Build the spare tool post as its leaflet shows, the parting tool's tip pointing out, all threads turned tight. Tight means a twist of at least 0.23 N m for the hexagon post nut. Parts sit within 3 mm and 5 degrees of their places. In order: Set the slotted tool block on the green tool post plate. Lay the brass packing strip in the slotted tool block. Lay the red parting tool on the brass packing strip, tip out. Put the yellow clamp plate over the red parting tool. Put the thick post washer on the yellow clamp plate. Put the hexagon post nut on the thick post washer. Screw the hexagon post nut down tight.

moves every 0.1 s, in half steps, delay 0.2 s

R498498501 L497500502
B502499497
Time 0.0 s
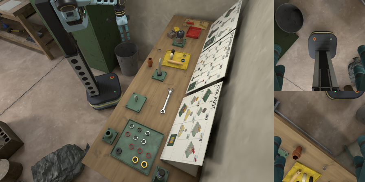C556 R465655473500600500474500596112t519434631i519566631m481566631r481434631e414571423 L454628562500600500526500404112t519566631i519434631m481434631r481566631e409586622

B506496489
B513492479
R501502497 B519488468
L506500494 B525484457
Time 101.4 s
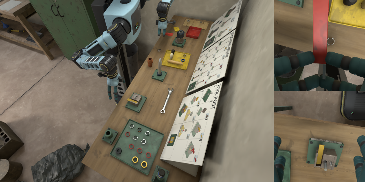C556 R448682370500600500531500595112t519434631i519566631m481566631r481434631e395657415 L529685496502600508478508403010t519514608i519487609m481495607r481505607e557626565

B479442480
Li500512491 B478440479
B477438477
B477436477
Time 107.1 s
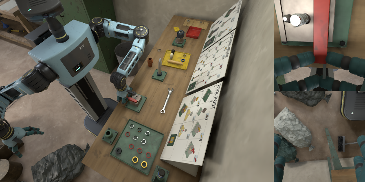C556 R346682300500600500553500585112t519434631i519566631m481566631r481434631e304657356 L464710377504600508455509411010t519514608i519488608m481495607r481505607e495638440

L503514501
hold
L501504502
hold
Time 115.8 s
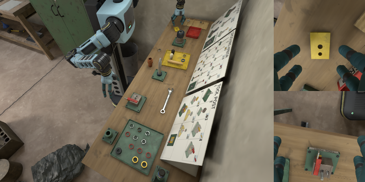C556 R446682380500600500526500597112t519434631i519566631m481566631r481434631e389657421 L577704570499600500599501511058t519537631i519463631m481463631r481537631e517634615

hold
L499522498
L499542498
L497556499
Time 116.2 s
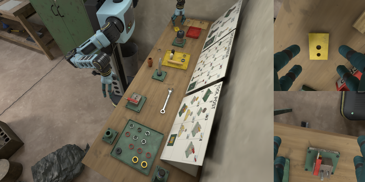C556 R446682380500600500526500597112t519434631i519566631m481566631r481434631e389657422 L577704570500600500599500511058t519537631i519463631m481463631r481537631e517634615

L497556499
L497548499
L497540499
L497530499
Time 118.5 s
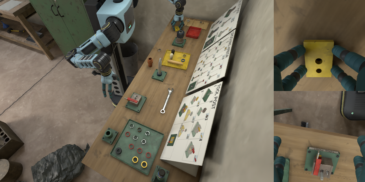C556 R446682381500600500526500597112t519434631i519566631m481566631r481434631e389657421 L576714569500600500600500503038t519526631i519472631m481472631r481527631e518637614

L460464450500598500500
L455470446500602500500
L454474444500602500500
L453476442500602500500
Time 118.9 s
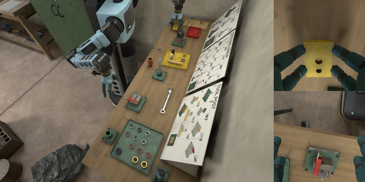C556 R446682380500600500526500597112t519434631i519566631m481566631r481434631e389657422 L570707561501600500585500447038t519526631i519472631m481472631r481527631e518635614

L453476442498602501500
L452476441498604501500
L453476442498602501500
L451476444500602500500
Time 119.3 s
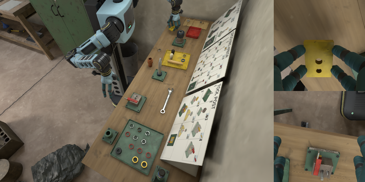C556 R446682380500600500526500597112t519434631i519566631m481566631r481434631e389657422 L562704552500600500541500409038t519526631i519472631m481472631r481527631e519635614

L451476444500602500500
L451476444500602500500e526492481
L453476442501602502500e529492479
L453476442501602502500e533490474
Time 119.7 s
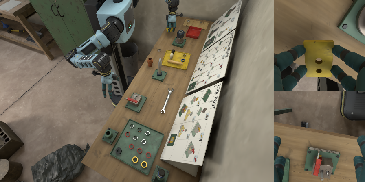C556 R446682380500600500526500597112t519434631i519566631m481566631r481434631e389657422 L555700542501600500485500401038t519526631i519472631m481472631r481527631e522634611

L453476442499604503500e533490474
L454476444498602501500
L454476444498602501500
L451476444500602500500
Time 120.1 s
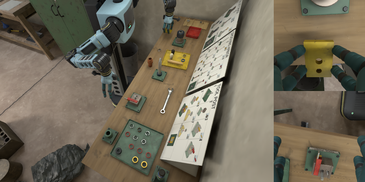C556 R446682380500600500526500597112t519434631i519566631m481566631r481434631e389657421 L547696533500600500433500426038t519526631i519472631m481472631r481527631e527633607

L451476444500602500500
L451476444498602501500
L454476444498600501500
L455478446498598501500e536488453
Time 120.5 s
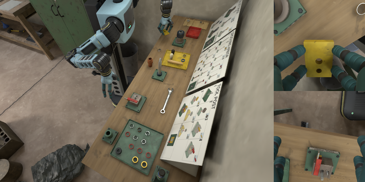C556 R446682380500600500526500597112t519434631i519566631m481566631r481434631e389657421 L540693524500600500403500475038t519526631i519472631m481472631r481527631e533632600

L463482457500580500500e530488454
L476488475500550500500e519492474
Le507496486
hold
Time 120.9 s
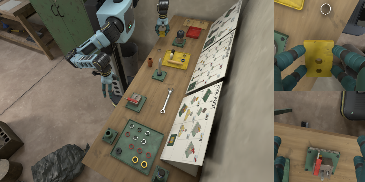C556 R446682380500600500526500597112t519434631i519566631m481566631r481434631e389658421 L535690517500600500401500514038t519526631i519472631m481472631r481527631e539630593

hold
hold
hold
B499496498
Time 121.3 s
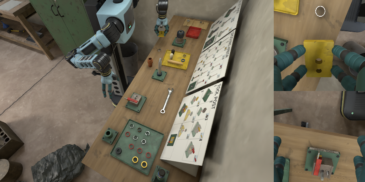C556 R446682380500600500526500597112t519434631i519566631m481566631r481434631e389658421 L534690517500600500402500517038t519526631i519472631m481472631r481527631e539630593

B497488496
B495480493
B493472489
B492464486
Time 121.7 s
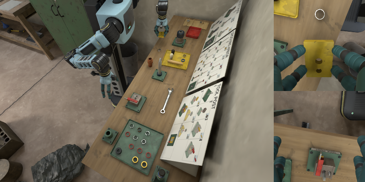C556 R443682377500600500527500596112t519434631i519566631m481566631r481434631e386658418 L533690513500600500402500518038t519526631i519472631m481472631r481527631e537630588

B490457484
B488452481
B487447479
B486443478
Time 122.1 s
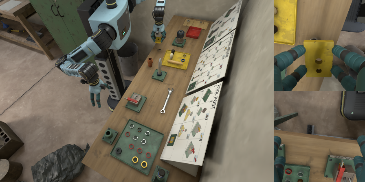C556 R427682361500600500532500595112t519434631i519566631m481566631r481434631e373658405 L524690492500600500403500523038t519526631i519472631m481472631r481527631e532630567

B485439477
B484437476
B484436475
B483436475
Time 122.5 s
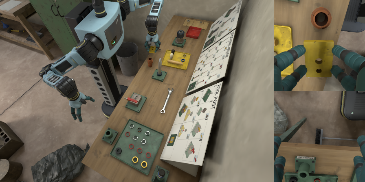C556 R400682336500600500539500592112t519434631i519566631m481566631r481434631e353658387 L507690459500600500405500531038t519526631i519472631m481472631r481527631e523630538

B484437475
B485439476
B486442478
B487446480
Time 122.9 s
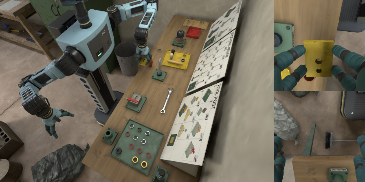C556 R377682318500600500545500589112t519434631i519566631m481566631r481434631e330658370 L491690434500600500407500537038t519526631i519472631m481472631r481527631e511630507

B488452482
B489458484
B491465486
B493472489
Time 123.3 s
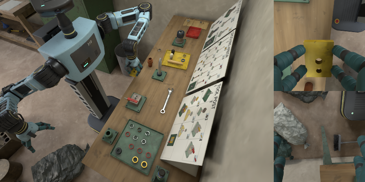C556 R355683303500600500550500586112t519434631i519566631m481566631r481434631e312658358 L476690412500600501409500542038t519526631i519472631m481472631r481527631e500630485

B495480492
B498488495
hold
hold
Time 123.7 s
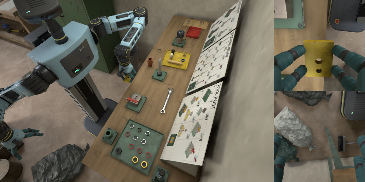C556 R345683297500600500553500585112t519434631i519566631m481566631r481434631e303658353 L469690403500600500410500544038t519526631i519472631m481472631r481527631e495630475

hold
L498498501
hold
hold
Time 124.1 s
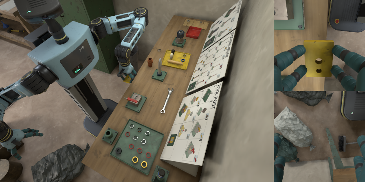C556 R346682298500600500553500585112t519434631i519566631m481566631r481434631e303658353 L470690404500600500410500544038t519526631i519472631m481472631r481527631e495630475

hold
hold
L512500485
L523502466
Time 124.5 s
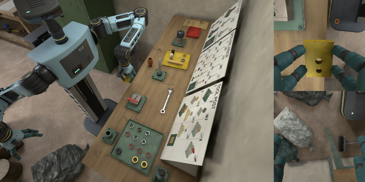C556 R346682297500600500553500585112t519434631i519566631m481566631r481434631e303658353 L469690403500600500410500544038t519526631i519472631m481472631r481527631e495630475

L538504442
L550506427
L554506422
L553506424
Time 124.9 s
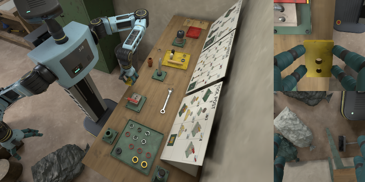C556 R346682297500600500553500585112t519434631i519566631m481566631r481434631e303658353 L476691394500600501410499544038t519526631i519472631m481472631r481527631e497631468

L546506434497502499500
L536504445
L523500466
L512498482
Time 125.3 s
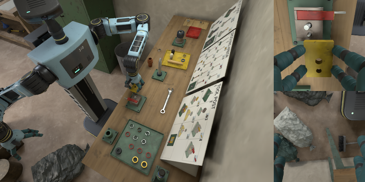C556 R346682297500600500553500585112t519434631i519566631m481566631r481434631e303658353 L482692384499600501411499545038t519526631i519472631m481472631r481527631e498632458

hold
hold
hold
hold
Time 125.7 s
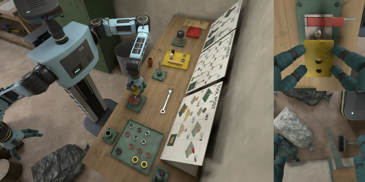C556 R346682297500600500553500585112t519434631i519566631m481566631r481434631e303658353 L484692381500600500411500545038t519526631i519472631m481472631r481527631e498632456

hold
hold
L498498504
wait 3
L493498490
L487498477
L484500468
L480500465
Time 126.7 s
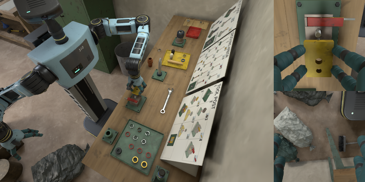C556 R346682297500600500553500585112t519434631i519566631m481566631r481434631e303658353 L483693380500600500411500545038t519526631i519472631m481472631r481527631e498632455

L483502470
L485504477
L490508485
L495510492
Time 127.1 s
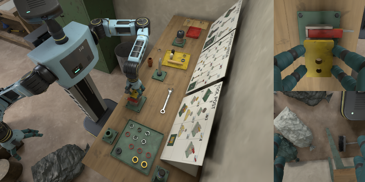C556 R346682297500600500553500585112t519434631i519566631m481566631r481434631e303658353 L481693375500600500411500545038t519526631i519472631m481472631r481527631e497632449

L496510498
L498510501
L499510503
L499512503
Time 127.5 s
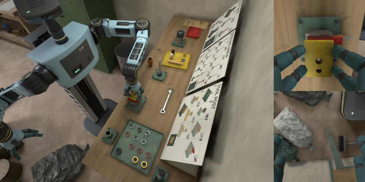C556 R346682297500600500553500585112t519434631i519566631m481566631r481434631e303658353 L480695373500600500411500545038t519526631i519472631m481472631r481527631e497633447

L499514503
L499518503
L499518503
L499518503
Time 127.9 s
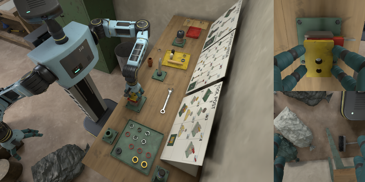C556 R346682297500600500553500585112t519434631i519566631m481566631r481434631e303658353 L480697373500600500411500545038t519526631i519472631m481472631r481527631e497634447

L499514503
L499512503
L499510503
L499512503e499496496
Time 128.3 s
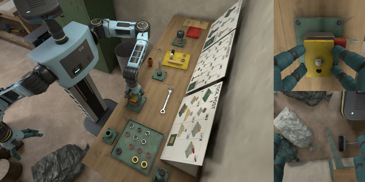C556 R346682297500600500553500585112t519434631i519566631m481566631r481434631e303658353 L480701373500600500411500545038t519526631i519472631m481472631r481527631e497636447

L499510503e499496496
L499508503e500500500
Le500502500
hold
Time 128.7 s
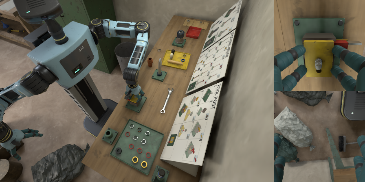C556 R346682297500600500553500585112t519434631i519566631m481566631r481434631e303658353 L480703373500600500411500545038t519526631i519472631m481472631r481527631e497636447

hold
L499500503t500486496i500522493m500522493r500479493
Lt500493500i500516497m500516497r500486498
Lt500510504i500497503m500496503r500504503
Lt500525504i500477504m500477504r500522504
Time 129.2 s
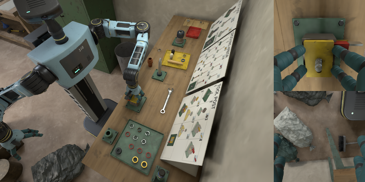C556 R346682297500600500553500585112t519434631i519566631m481566631r481434631e303658353 L480703373500600500411500545039t519526631i519472631m481472631r481527631e497636447

Lt500535500i500468501m500468501r500536500
L498504504i500467498m500467498r500533498
Lt500518496i500479496m500479496r500522496
Lt500509497
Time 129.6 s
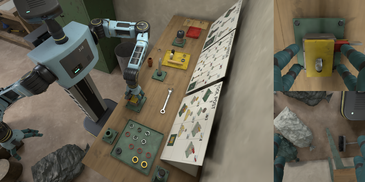C556 R346682297500600500553500585112t519434631i519566631m481566631r481434631e303658353 L480703373499600500411500545089t519554634i519449635m481450635r481551635e497636447

Lt500504498
L499496503t500495499i500504499m500504499r500495499
L499482503t500487501i500511500m500512500r500488500
L500464507500494500500t500487501i500512500m500512500r500488500
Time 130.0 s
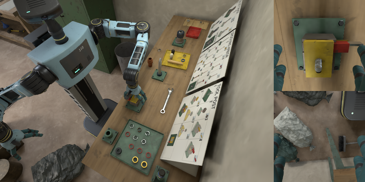C556 R346682297500600500553500585112t519434631i519566631m481566631r481434631e303658353 L480703373500600500411500545112t519565631i519435631m481436631r481565631e497636447

L505450526500474500500t500488500i500511500m500511500r500489500
L510446551500448500500t500489500i500511500m500511500r500489500
L517458584500426500500t500489494i500511497m500511496r500489496
L525474608500410500500t500488488i500511492m500511491r500489491
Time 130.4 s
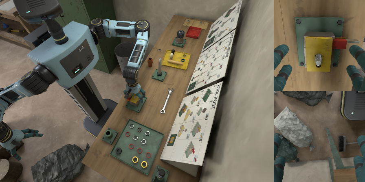C556 R346683297500600500553500585112t519434631i519566631m481566631r481434631e303658353 L481697376500600500406500534083t519548631i519449631m481450631r481550631e497633451

L529488625501402502500t500484482i500514485m500515484r500485484
L529492632501398502500t500487485i500515483m500515484r500485484
L527494633503398501500t500490489i500513486m500512487r500488487
L527494633503396501500t500497496i500509490m500508491r500492491
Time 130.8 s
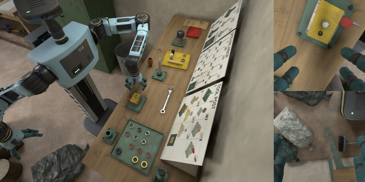C556 R346682297500600500553500585112t519434631i519566631m481566631r481434631e303658353 L485693391500600499400500490052t519532617i519463622m481464621r481536621e496632470

L527494633503396501500t500498498i500503496m500503496r500497496
L530494633503396501500t500499499i500502497m500502497r500498497
L530494633503398501500t500498499i500502500m500502500r500498500
L529494632503398501500t500495498i500506498m500506498r500494498
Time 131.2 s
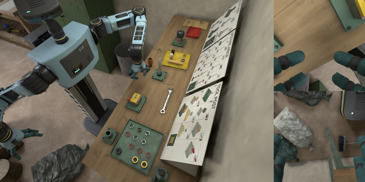C556 R346682297500600500553500585112t519434631i519566631m481566631r481434631e303658353 L489692412500600499422500438036t519526610i519474610m481474610r481526610e488632492

L527494628503402501500t500499500i500501500m500501500r500499500
L524496621503408501500t500501501
L520496604503420501500i500498500m500498500r500502500
L517496584503434501500
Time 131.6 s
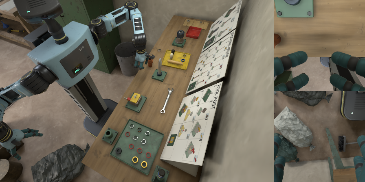C556 R346682298500600500553500585112t519434631i519566631m481566631r481434631e303658353 L495691436500600499473499404030t519523609i519477610m481477609r481523609e474633509

L513498556503456501500t500501500
hold
hold
hold
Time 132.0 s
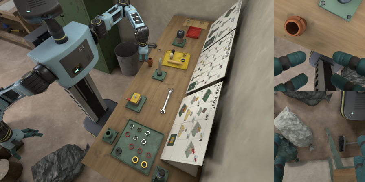C556 R346682298500600500553500585112t519434631i519566631m481566631r481434631e303658353 L497691446500600500501500400033t519525610i519476609m481476609r481524609e465632515

hold
L500500500500500500500
B501502501
B503507502
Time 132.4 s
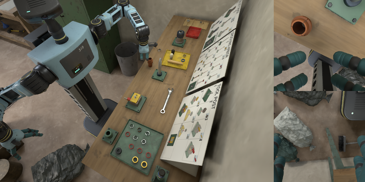C556 R346682298500600500553500585112t519434631i519566631m481566631r481434631e303658353 L497691447500600501503501400033t519525610i519475609m481476609r481524609e465632515

B505514504
B508523507
B511530510
B513537512
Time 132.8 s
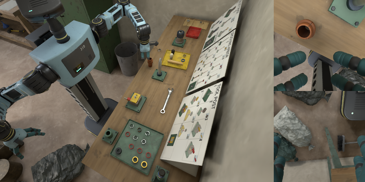C556 R351683300500600500551499586112t519434631i519566631m481566631r481434631e309658356 L501690451500600501504501400033t519525610i519475609m481476609r481524609e469632520

B515544514
B517550516
B519554518
B521558519
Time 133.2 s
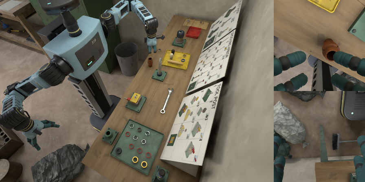C556 R375682314500600500547500588112t519434631i519566631m481566631r481434631e327658365 L517690472500600501509501400033t519525610i519475609m481476609r481524609e479632536

L501500502 B522562520
B522564521
B523566522
B523567522
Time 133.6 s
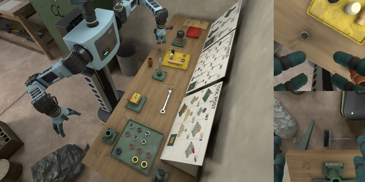C556 R404682332500600500542500591112t519434631i519566631m481566631r481434631e351658380 L536691499500600500515501401033t519525610i519475609m481476609r481524609e494632560

B523567521
B523565521
B522563521
B521560520
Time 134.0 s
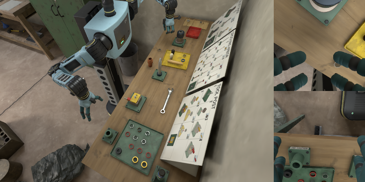C556 R430682351500600500536500593112t519434631i519566631m481566631r481434631e378658397 L552691525500600500521500402033t519525610i519475609m481476609r481524609e508632586

B519556518
B518551516
B516546515
B514540513
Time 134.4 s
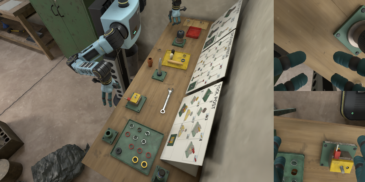C556 R456682373500600500531500595112t519434631i519566631m481566631r481434631e399658414 L567691554500600500527500404033t519525610i519475609m481476609r481524609e518632610

B512533511
B509525508
B506518506
B504510503
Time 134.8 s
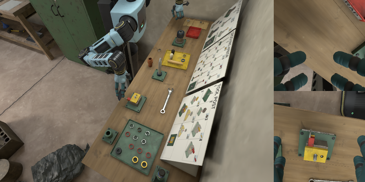C556 R468682384500600500528500596112t519434631i519566631m481566631r481434631e411658424 L574691568499600500530500405033t519525610i519475609m481476609r481524609e523632624

hold
hold
hold
hold
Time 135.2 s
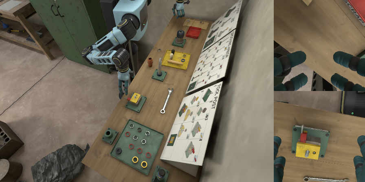C556 R469682384500600500527500596112t519434631i519566631m481566631r481434631e413658426 L574690569500600500530500405033t519525610i519475609m481476609r481524609e525632627

hold
L519510518
L539522534
L561534553
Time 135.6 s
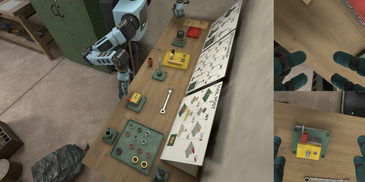C556 R469682385500600500527500596112t519434631i519566631m481566631r481434631e413658426 L576691571500600500530500405033t519525610i519475609m481476609r481524609e524632627

L574542566500498500500
L585546576
L587548579501498497500
L585546576
